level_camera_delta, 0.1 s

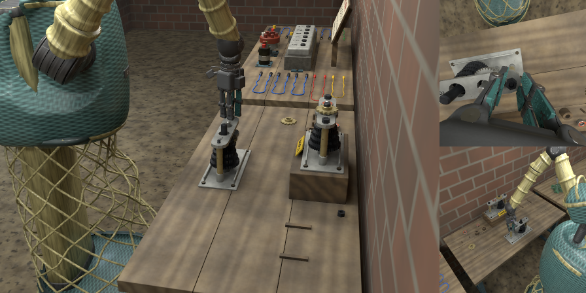R 21 621 1510, -1 100 0, 64 0 77, 28. Base. Camera 784, -1 44 90, 100 3 0

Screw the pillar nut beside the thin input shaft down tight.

R502500499501449500500 B500500500
